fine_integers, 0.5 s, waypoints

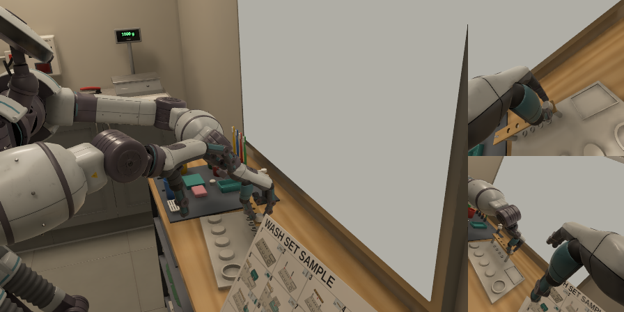R 568 -373 349, 39 25 -88, 75 46 47, 119, tips 21 -14 152, 30 130 154, 6 130 155. L 747 -120 118, 1 0 -100, -100 -2 -1, 8, tips 20 -39 153, 24 -79 155, 9 -55 87. Base. Camera 488 -1261 762, 16 92 -36, 98 -19 -5
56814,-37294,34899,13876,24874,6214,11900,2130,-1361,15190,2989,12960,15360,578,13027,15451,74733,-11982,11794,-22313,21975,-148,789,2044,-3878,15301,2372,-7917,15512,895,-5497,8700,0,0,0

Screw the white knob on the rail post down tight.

56802,-37300,34871,13876,24875,6215,11900,2125,-1353,15192,2996,12954,15362,572,13023,15453,74718,-11977,11791,-22313,21975,-143,0,1578,-5960,14916,3102,-5931,15026,893,-5502,8643,-3,0,0
